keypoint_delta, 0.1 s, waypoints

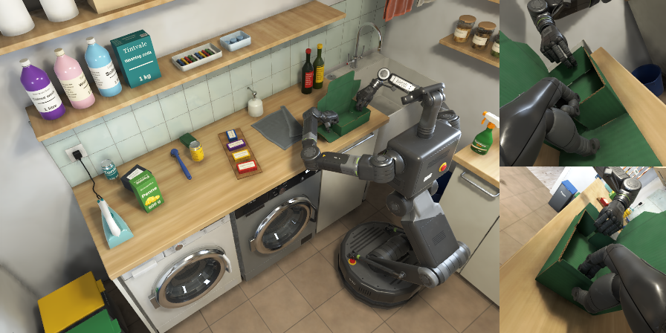R 560 1343 1732, -20 98 -2, -80 -17 -57, 10, tips 17 35 123, 24 59 124, 6 59 123, -10 43 56, -22 41 51. L 382 1366 1612, 29 95 16, -79 32 -53, 20, tips 15 -6 125, 21 -43 63, 5 -40 64, -9 -37 60, -22 -38 55. Base. Camera 1401, -5 72 70, 100 8 0

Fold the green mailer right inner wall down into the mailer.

R493518499506499504521505515t501515495i499494498m500494498r500500500l501500501 L502508501502499499495502495t500501500i500500500m500501501r500500500l500501501 B500500500
